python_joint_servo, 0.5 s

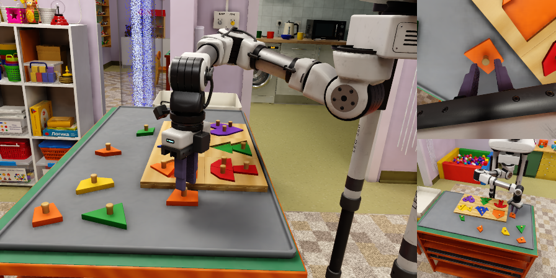R joints 44 102 -88 124 -79 85 111, 618 125 56, 0 0 -100, -52 -86 0, 28. Torso joints 547. Base. Camera 590 780 388, -2 -94 -34, -100 1 4
arm.servo_j([0.772, 1.785, -1.536, 2.161, -1.375, 1.485, 1.929])
arm.gripper.move(0.028)
torso.move(0.547)
base.move(0.000, 0.000, 0.000)

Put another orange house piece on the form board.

arm.servo_j([0.771, 1.761, -1.584, 2.157, -1.421, 1.458, 1.922])
arm.gripper.move(0.000)
